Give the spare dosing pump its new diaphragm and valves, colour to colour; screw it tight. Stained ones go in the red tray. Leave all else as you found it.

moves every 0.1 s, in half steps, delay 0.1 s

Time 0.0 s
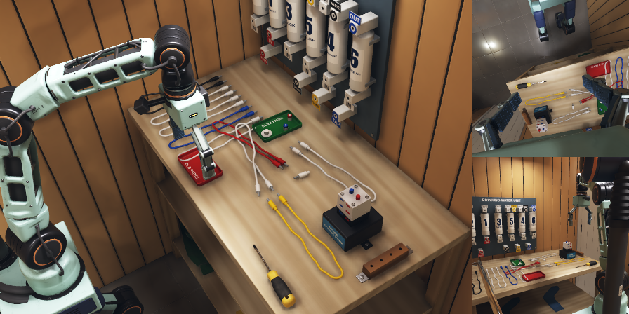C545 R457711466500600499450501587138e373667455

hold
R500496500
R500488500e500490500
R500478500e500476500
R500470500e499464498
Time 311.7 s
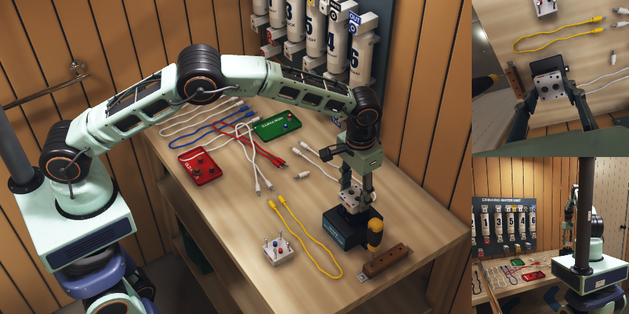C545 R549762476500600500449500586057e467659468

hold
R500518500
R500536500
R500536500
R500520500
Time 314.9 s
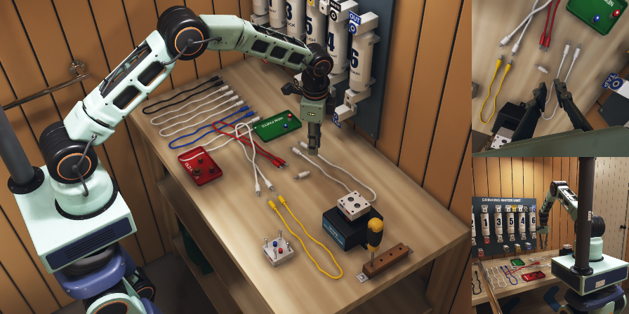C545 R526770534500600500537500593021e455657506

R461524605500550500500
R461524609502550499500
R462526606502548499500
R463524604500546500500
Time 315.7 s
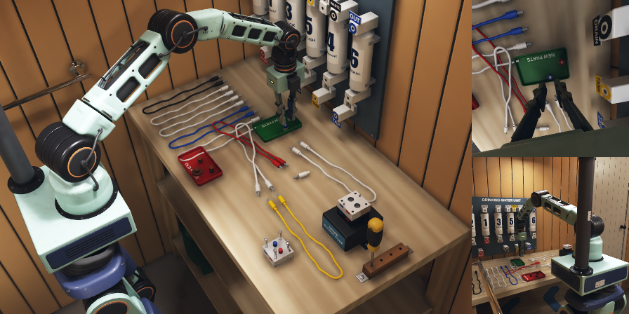C545 R510779574500600500585500553021e446671528

hold
hold
R500500500500474500500
R500500500500446500500
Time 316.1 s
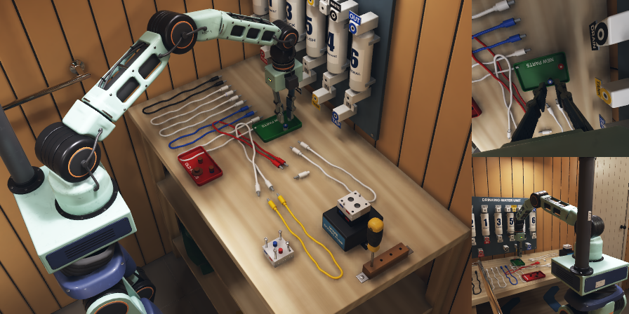C545 R510779576500600500586500551021e446671528

R502500499500426500500
R501502497500412500500
R500502500500408500500
R500502500500408500500
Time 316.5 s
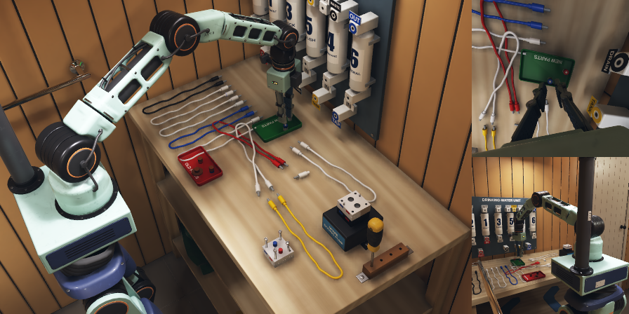C545 R510780575500600500541500591021e449671525

R500500500501406502500
R500502500501408502500
R500508500500416500500
R500516500500428500500
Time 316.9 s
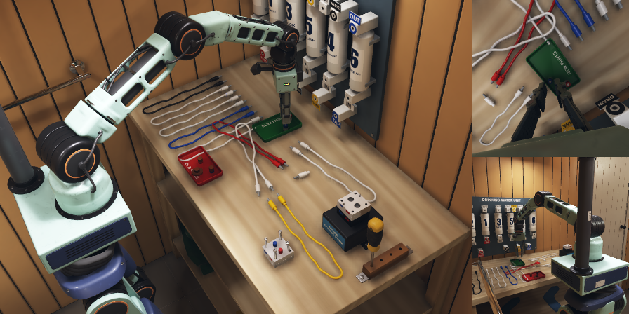C545 R510780576500600500481500598021e451671522

R498532501500458500500
R500542500
R500530500
R500510500500500500478
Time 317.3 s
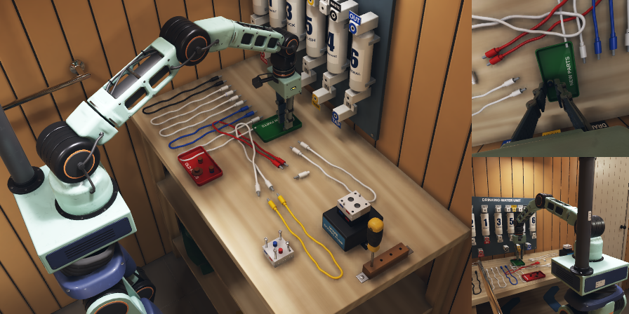C545 R510787576500600500449500586021e454675522

hold
hold
hold
hold
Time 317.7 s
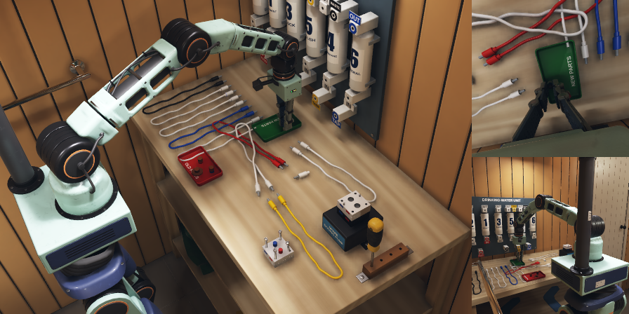C545 R510787575500600500448500586013e454675522

hold
hold
hold
R500478500
R502454495
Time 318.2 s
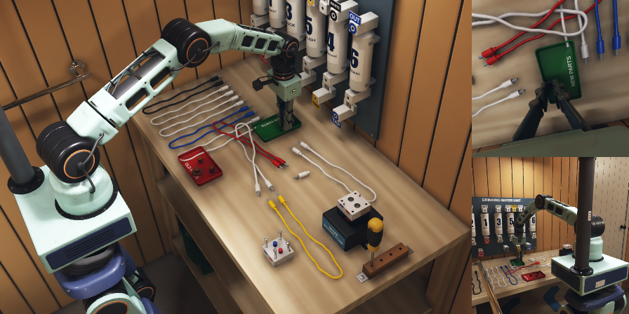C545 R510787575500600500448500586013e454674522

R513442464500504500500
R524448430500508500500
R533458407501510502500
R536468399501512502500
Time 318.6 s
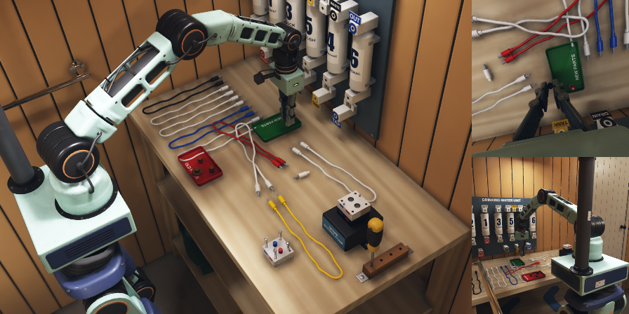C545 R513777568501600500451500587013e453666517

R539474395498512501500
R537476396498512501500
R538476394498512501500
R538476394500512500500e514478442
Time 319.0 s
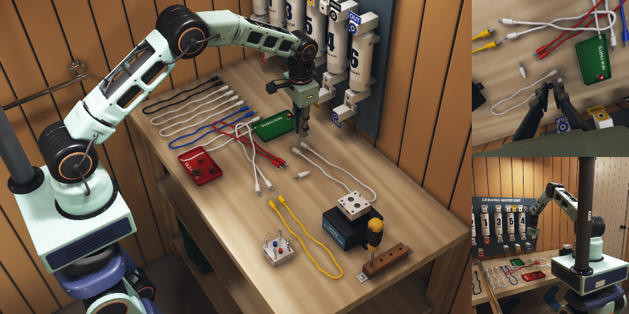C545 R522770545500600500459500591013e456657504

R539476395500512500500e514482442
R539476395498512501500
R537476396498512501500
R538474394500512500500
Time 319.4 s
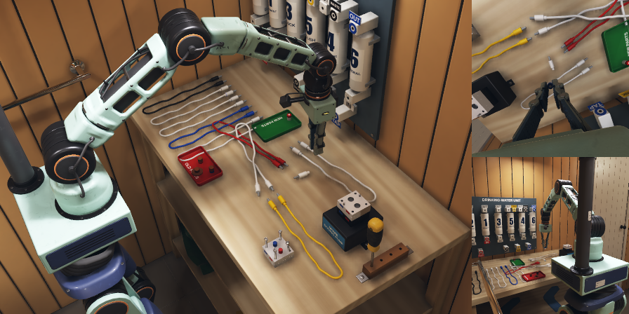C545 R532764520500600500469500595013e459653489

R538474394500512500500
R539476395500512500500
R538478398500512500500
R537476396497512499500
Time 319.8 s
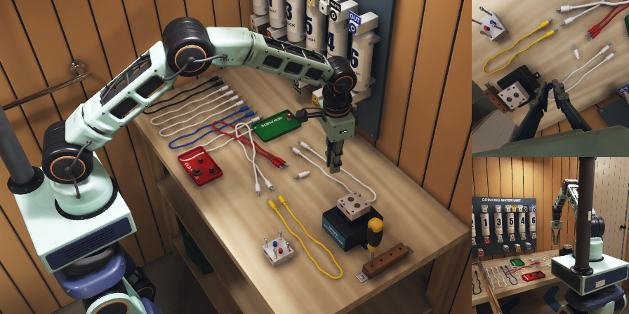C545 R541759496500600501478499597013e462653478

R531480412497510499500
R524484435500508500500
R513492466
hold
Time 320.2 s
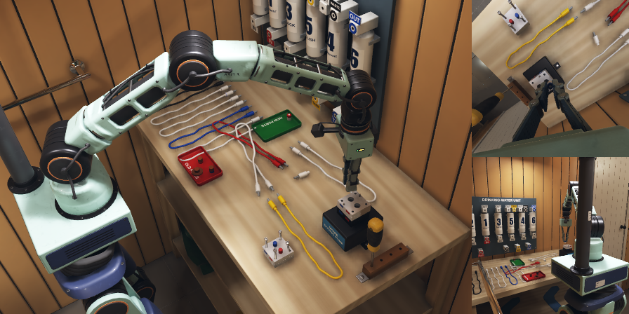C545 R547755479500600501485499599013e464655472

hold
R501500502
R500504500
R500524500
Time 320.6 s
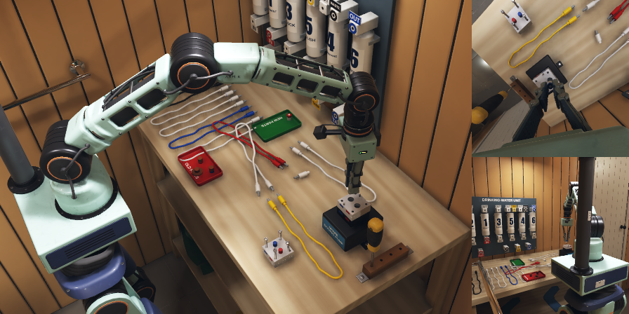C545 R547754479500600500484500599013e464655472

R500542500
R500538500
R500522500499500498500
hold
